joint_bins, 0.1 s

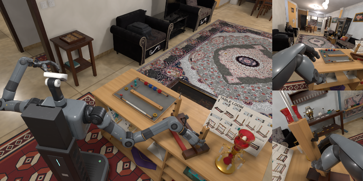R joints -5 39 74 85 -16 -67 99, 88 -917 192, 39 -72 -58, -88 -48 0, 24, tips 17 25 124, 25 66 125, 6 65 124, -14 43 56. L joints 6 72 34 119 130 -78 25, 430 253 360, -23 -71 -66, -88 45 -18, 55, tips 17 -11 124, 27 -83 125, 6 -83 125, -16 -83 121. Torso joints 509. Base. Camera -656 -568 1223, 74 10 -66, 15 -99 2

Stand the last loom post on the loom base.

128 127 128 128 128 129 128 24 128 129 127 128 127 128 128 128 127 128 128 128 128 128 128 128 128 128 128 148 128 128 128 128 128 128 128 128 128 128 128 128 128 128 128 128
